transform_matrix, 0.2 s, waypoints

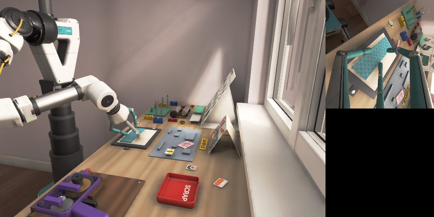R 393 22 32, -2 71 -70, 85 38 36, 54, tips 0 -34 199, 27 16 199, -27 19 199. Base. Camera 871 -794 395, -36 89 -27, 93 38 -1
matrix: -0.519 0.855 -0.019 0.393 0.592 0.375 0.714 0.022 0.617 0.359 -0.700 0.032; gripper: 0.054; thumb: 0.000 -0.034 0.199; index: 0.027 0.016 0.199; middle: -0.027 0.019 0.199
base: 0.000 0.000 0.000

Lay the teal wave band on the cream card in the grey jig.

matrix: -0.518 0.855 -0.020 0.392 0.591 0.375 0.714 0.023 0.618 0.358 -0.699 0.033; gripper: 0.070; thumb: 0.000 -0.043 0.200; index: 0.034 0.020 0.199; middle: -0.036 0.020 0.200
